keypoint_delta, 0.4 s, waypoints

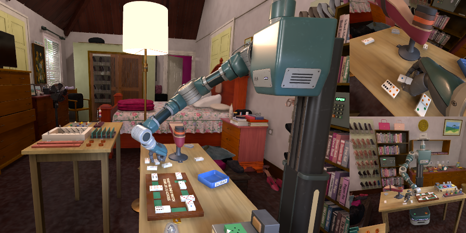R -83 400 993, -17 91 38, 90 -1 43, 11, tips 15 28 124, 15 64 125, 7 44 73, -10 40 66, -22 39 59. Base. Camera 1217, 1 17 99, 100 -3 0

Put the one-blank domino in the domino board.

R501480497511500505492501496t500507499i501495498m500500495r500500496l501500496
